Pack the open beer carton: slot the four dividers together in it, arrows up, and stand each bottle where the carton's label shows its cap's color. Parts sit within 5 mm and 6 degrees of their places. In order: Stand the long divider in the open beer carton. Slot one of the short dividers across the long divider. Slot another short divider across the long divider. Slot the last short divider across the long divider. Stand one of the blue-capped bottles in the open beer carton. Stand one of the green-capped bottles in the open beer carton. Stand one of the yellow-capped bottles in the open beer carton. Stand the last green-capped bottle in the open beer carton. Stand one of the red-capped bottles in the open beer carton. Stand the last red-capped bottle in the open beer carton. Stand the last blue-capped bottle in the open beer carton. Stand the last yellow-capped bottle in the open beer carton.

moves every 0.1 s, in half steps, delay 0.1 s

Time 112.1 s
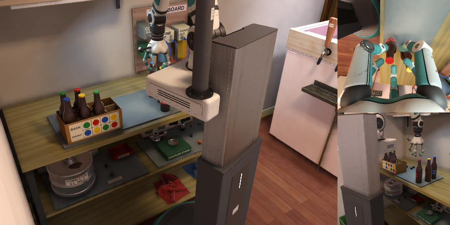C531 R491655613499600500523500597052t500466646i532490646m520528646r480528646l468490646e517508562

R542514515
R519508507
R506502501
hold
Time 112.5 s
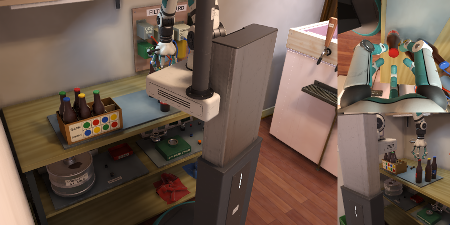C531 R496657615499600500523500597052t500466646i532490646m520528646r480528646l468490646e518509564

hold
hold
hold
R499500497
hold
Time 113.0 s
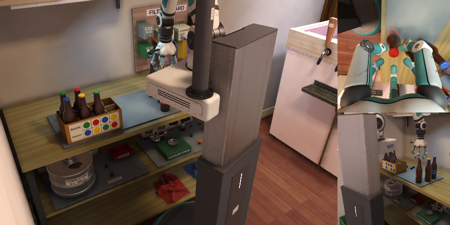C531 R496657615500600500523500597052t500466646i532490646m520528646r480528646l468490646e518509564

hold
hold
R503504499t500503500i497501500m498498500r502498500l503501500
R503514499t500505500i496501500m497497500r503496500l504501500
R503526499498500499500m498496500l505501500
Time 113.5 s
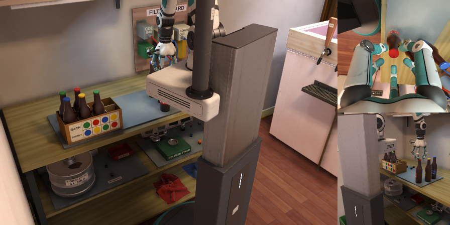C531 R496659615500600500523500597048t500469646i530490646m519526646r481526646l470490646e517510565

R501532498t500505500i496501500m498496500r502496500l505501500
R501528498t500505500i496501500m498496500r502496500l505501500
R501518498i496501500m497497500r503496500l505502500
R503508499t500505500i496501500m497497500r503496500l505502500
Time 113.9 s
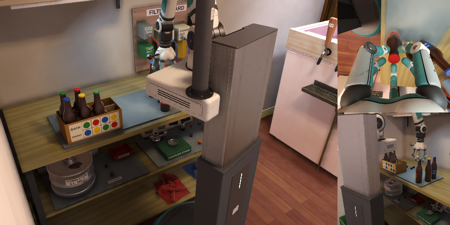C531 R496665615500600499523501597037t500474646i526491646m516522646r484522647l475492647e515513570

Rt500505500i496502500m497496500r503496500l505502500
Rt500505500i496502500r503496500l505502500
Rt500505500i496502500m497496500r503496500l505502500
Rt500505500i495501500m497496500r503496500l505502500
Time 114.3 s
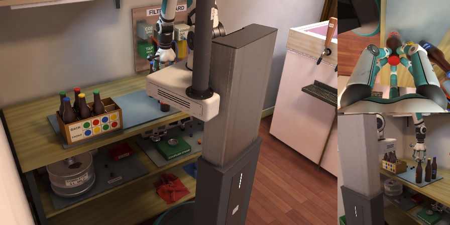C531 R496665615500600500523500597028t500480646i522493646m513519647r487518647l480494647e515513570

Rt500501500i495501500m497496500r503496500l505502500
Rt500499500i495501500m500499500r500500499l501500500
Rt500502499i499501499m499498499r502498499l503501498
Rt500509496i492503495m494492495r506491495l511503494
